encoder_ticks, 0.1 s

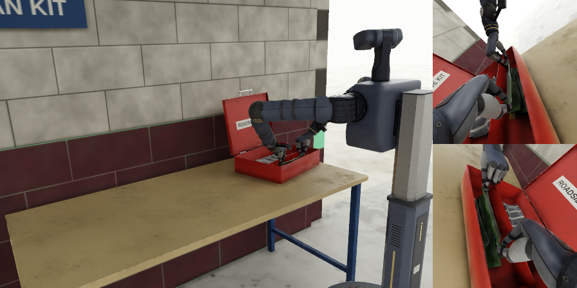R joints 98 30 -142 78 -2 17 96, 602 -150 91, 4 7 -100, 49 87 8, 0, tips 15 38 125, 16 53 126, 6 45 63, -10 43 56, -22 42 51. L joints 88 33 -127 89 13 7 65, 560 54 93, 18 -24 -95, -33 90 -29, 0, tips 15 -38 125, 17 -53 126, 7 -45 63, -10 -43 56, -22 -42 51. Torso joints 782. Base. Camera -775 1375 697, 80 -54 -25, -56 -82 -4
3162,2393,438,2941,2020,2245,3144,0,15,38,125,16,53,126,6,45,63,-10,43,56,-22,42,51,3053,2427,602,3062,2194,2127,2793,0,15,-38,125,17,-53,126,7,-45,63,-10,-43,56,-22,-42,51,782,0,0,2048

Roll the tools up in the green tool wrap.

3165,2393,436,2943,2020,2244,3145,0,18,62,116,21,29,115,6,45,63,-10,43,55,-21,42,51,3053,2428,602,3063,2194,2127,2793,0,17,-58,117,20,-32,117,7,-45,63,-10,-44,55,-21,-41,52,782,0,0,2048
